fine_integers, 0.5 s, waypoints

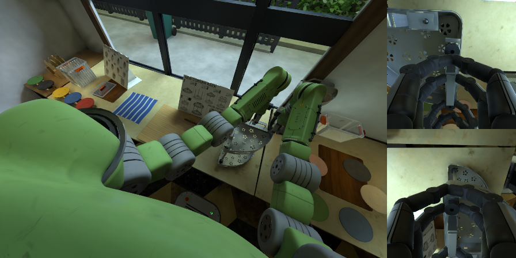R 617 -192 316, 0 0 -100, -100 -5 0, 0, tips 18 -8 141, 18 1 138, -18 17 145, -18 -16 145. L 614 -63 338, 0 0 -100, 100 2 0, 0, tips 18 6 142, 18 -4 141, -18 -13 146, -18 12 146. Base. Camera 98 30 908, 47 24 -85, 45 -89 0
61686,-19244,31593,-22703,21692,28,0,1839,-829,14054,1842,143,13778,-1842,1702,14507,-1842,-1623,14481,61367,-6333,33802,-21926,-22460,8,0,1842,576,14156,1842,-440,14079,-1842,-1336,14572,-1842,1214,14607,0,0,0

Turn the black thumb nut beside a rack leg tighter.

61459,-19218,31682,-20828,23434,32,2118,1839,-1749,14381,1842,1333,14334,-1842,1022,14306,-1842,-1043,14316,61342,-6335,33845,-21932,-22460,4,292,1842,580,14092,1842,-231,13952,-1842,158,13880,-1842,-435,13838,3,-12,-2
